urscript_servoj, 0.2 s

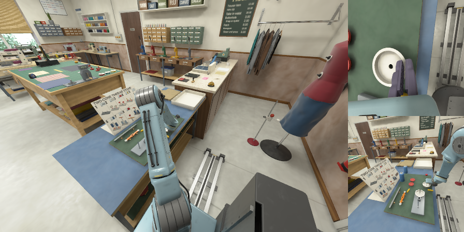R joints 39 45 -25 114 -34 -21 -106, 363 -496 43, 29 -53 -80, -95 -26 -17, 5. Torso joints 489. Base. Head -59 36. Camera -15 109 692, 41 -69 -59, -86 -51 0
servoj([0.6822, 0.7810, -0.4416, 1.9975, -0.5987, -0.3695, -1.8518])
rq_move(239)
set_torso([0.489])
set_base([0.000, 0.000, 0.0000])
set_head([-1.0360, 0.6319])

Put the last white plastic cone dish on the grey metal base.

servoj([0.6857, 0.6755, -0.4047, 2.0430, -0.6945, -0.3201, -1.8567])
rq_move(255)
